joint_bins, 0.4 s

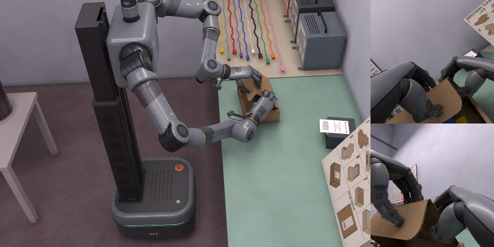R joints 30 54 -67 94 47 39 47, 573 -70 935, 20 93 -29, 70 7 71, 12, tips 9 28 123, 24 57 123, 6 57 123, -14 58 121. L joints 68 32 -95 114 0 -97 113, 530 -46 962, 49 5 -87, -87 -9 -49, 34, tips 18 -20 123, 26 -70 125, 6 -70 125, -15 -69 121. Torso joints 683. Base. Camera 350 -1508 2181, -6 72 -69, 100 2 -7

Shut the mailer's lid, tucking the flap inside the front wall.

128 129 126 124 126 133 131 131 136 115 128 129 141 129 128 139 129 127 138 128 128 129 129 127 131 130 127 95 128 128 128 128 126 128 128 126 128 128 126 128 128 128 128 128
